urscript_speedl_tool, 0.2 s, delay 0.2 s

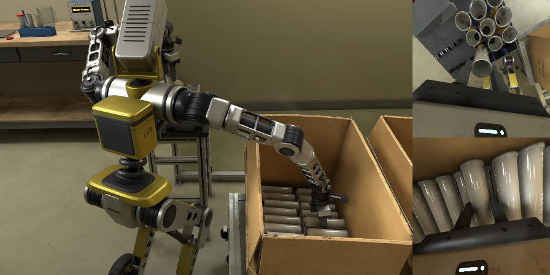R 432 1016 993, 20 98 2, -7 3 -100, 42. L -182 523 1402, 1 100 9, 68 6 -73, 41. Base. Camera 1483, -2 51 86, 100 4 0

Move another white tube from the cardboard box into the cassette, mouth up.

speedl(in_tool([0.005, 0.004, -0.034, 0.00, 0.00, 0.00]), a=5) # right
rq_move(191) # right
speedl(in_tool([0.002, -0.004, 0.078, -0.01, -0.02, 0.00]), a=5) # left
rq_move(189) # left
set_base([0.000, 0.000, 0.00])
